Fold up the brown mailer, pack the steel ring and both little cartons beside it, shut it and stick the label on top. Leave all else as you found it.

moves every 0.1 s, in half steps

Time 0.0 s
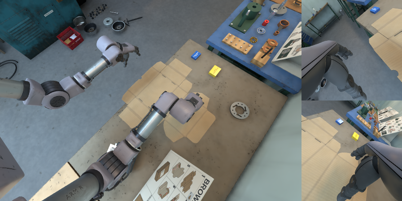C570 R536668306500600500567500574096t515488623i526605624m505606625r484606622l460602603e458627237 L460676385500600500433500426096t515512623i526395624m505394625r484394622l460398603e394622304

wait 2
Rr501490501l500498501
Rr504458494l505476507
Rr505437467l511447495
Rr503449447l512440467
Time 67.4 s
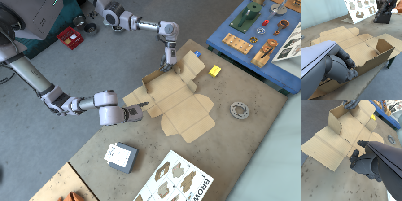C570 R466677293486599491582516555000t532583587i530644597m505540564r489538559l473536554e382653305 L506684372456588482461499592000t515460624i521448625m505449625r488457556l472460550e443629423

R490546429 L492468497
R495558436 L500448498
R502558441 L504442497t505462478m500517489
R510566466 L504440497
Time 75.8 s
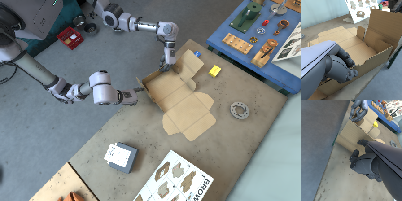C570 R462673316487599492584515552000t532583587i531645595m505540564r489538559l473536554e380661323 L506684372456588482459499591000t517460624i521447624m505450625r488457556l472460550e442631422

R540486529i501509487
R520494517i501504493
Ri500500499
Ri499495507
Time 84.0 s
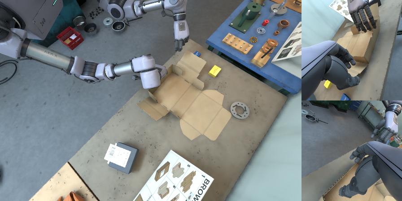C570 R497670348501600505531495595080t515499624i525594625m505594625r485595622l463590609e419642344 L529664397504600494488507599030t515476624i523431625m505431625r489460566l473463559e449627434

R519500580509468495500 L525494553507522479500
R514496571507468495500 L526494555507522479500
R506492562508468497500 L523494553505522479500
R502494544506476497500 L517494540504516485500
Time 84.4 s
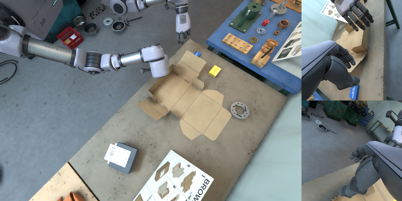C570 R501670365502599511507489599080t515499624i525594625m505594625r485595622l463590609e425636351 L535663409519598497506502600030t515476624i523431625m505431625r489460566l473463559e452625440

R500496518 L508498517
R500500502502498500500 L500500502500502498500
L498502498
hold
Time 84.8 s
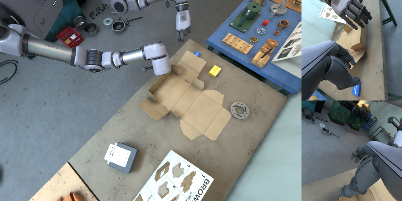C570 R501669369502599514499486599080t515499624i525594625m505594625r485595622l463590609e426635352 L537662413524597497511501599030t515476624i523431625m505431625r489460566l473463559e452624441

hold
B501502496
B504508486
B509517473
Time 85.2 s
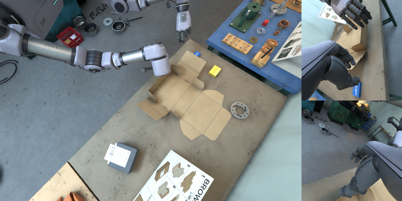C570 R501669367502599514501486599080t515499624i525594625m505594625r485595622l463590609e426635352 L537662411524597496513501599030t515476624i523431625m505431625r489460566l473463559e454624441

B513525460
B517532448
B521537438
B524542431
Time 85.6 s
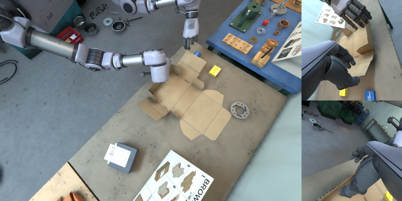C570 R504669360504599514513486598080t515499624i525594625m505594625r485595622l463590609e428635354 L545662398523597493525501597030t515476624i523431625m505431625r489460566l473463559e468624438

B525544427
B526545424
B525544426
L500500498500500500500 B524542430
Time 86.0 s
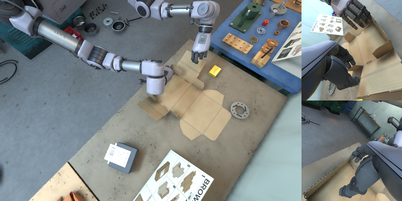C570 R506669344507599512537486592080t515499624i525594625m505594625r485595622l463590609e430635356 L556662370521597488548501588030t515476624i523431625m505431625r489460566l473463559e489624429

B521537437
B518532446
B515527455
B510519468
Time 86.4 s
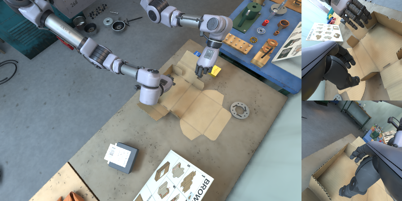C570 R506669332509599511552486584080t515499624i525594625m505594625r485595622l463590609e433635357 L560662350518597485562500578030t515476624i523431625m505431625r489460566l473463559e503624419

B505510482
hold
hold
hold
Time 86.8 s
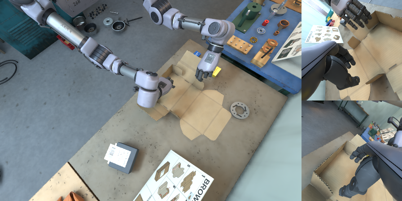C570 R505669330509599511554486583080t515499624i525594625m505594625r485595622l463590609e433635357 L559662346518597484565500576030t515476624i523431625m505431625r489460566l473463559e505624417

hold
hold
hold
R505524505496500503500 L503524504
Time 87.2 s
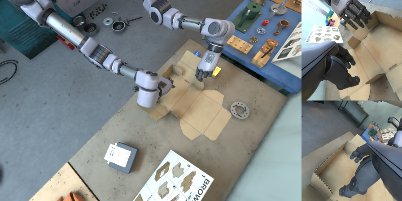C570 R505670330509599510554486583080t515499624i525594625m505594625r485595622l463590609e433635357 L559662346518597484565500576030t515476624i523431625m505431625r489460566l473463559e505624417

R508548513493500505500 L503548508
R508560517491500507500 L504560512
R510558515491500505500 L505556509
R512556513491500505500 L505556505
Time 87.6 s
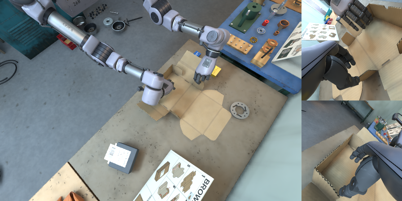C570 R507682333505600504555494583080t515499624i525594625m505594625r485595622l463590609e435635361 L560675348518597484565501576030t515476624i523431625m505431625r489460566l473463559e505626418

R510558513491500505500 L503558504
R510558517491500505500 L500558502
R508554515493500505500 L498552500500500498500
R507540509494500503500 L498532498
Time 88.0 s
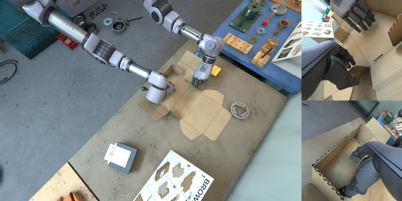C570 R509694336500600498555501584080t515499624i525594625m505594625r485595622l463590609e437634363 L560687348518597484565500576030t515476624i523431625m505431625r489460566l473463559e506625418

R504524503496500501500
R502518502496500501500 L500500498
R502524502m500501501 L500500498
R501532504496502503500
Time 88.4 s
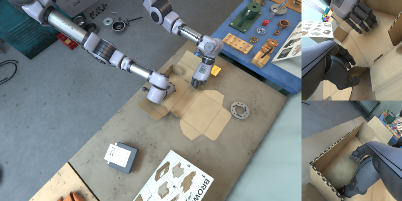C570 R509696336501600498554501584079t515499624i525594625m505593624r485595622l463590609e438632363 L560687348518597484565500576030t515476624i523431625m505431625r489460566l473463559e506624418

R501538504m500502501
R501538504493504505500
R499538504m500503502
Rt499501500i500500501
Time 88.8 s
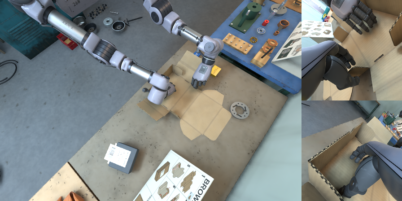C570 R510696336501600499553500585080t516499624i525594625m505593624r485595622l463590609e438631362 L560687347519597484565500576030t515476624i523431625m505431625r489460566l473463559e506624417

Rm500504502
Rt498501500
Rm500504503
Rt497501501i500500501m500505503 L501500506
L501500508
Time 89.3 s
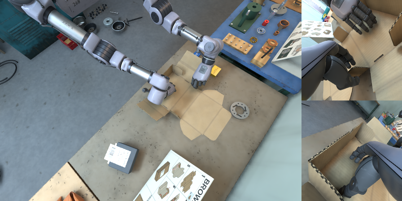C570 R510696336502600500553499585080t516499624i525594625m505593625r485595622l463590609e438631362 L560687347519597484565500576030t515476624i523431625m505431625r489460566l473463559e506625418

hold
Rt497501500m500506502
Rt498500500i500501500m500503501
Rt499505500i500498500m500500501
Rt500510501i500496501m500498501 Lt500498500i500501500m500502500
Rt500511501i500495501 Lt500495500i500504500m500504500
Rt500509501m500499501 Lm500504500
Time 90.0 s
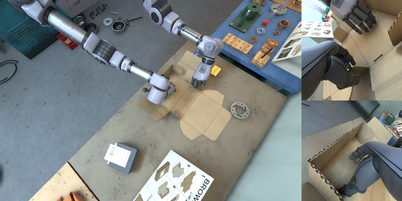C570 R510696336502600499553500585079t516500625i525594626m505593625r485595622l463590609e438631362 L560687348519597484565500576028t515475624i522431625m505432625r489460566l473463559e505625418

Lt500496500i500504500m500504500
Rt500507500i500496500 Lt500496500i500504500m500504500
Lt500496500m500504500
Rt500506501i500497501 Lt500496500i500504500m500505500
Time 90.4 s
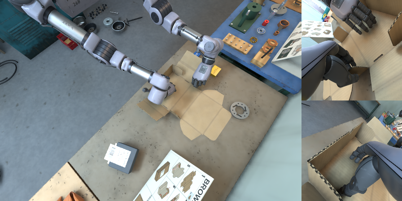C570 R510696336501600499553500585078t515500625i525594625m505592624r485595622l463590609e438631362 L560687348519597484565500576018t515469624i522436625m505437625r489460566l473463559e506625418

Rt500505501i500497501m500500501 Lt500496500i500504500m500505500
Rt500504500i500498501m500501501 L501500504t500496500i500504500m500505500
Rt500503500 Lt500496500i500504500m500505500
Rt500502500i500499500 Lt500496500i500504500m500505500
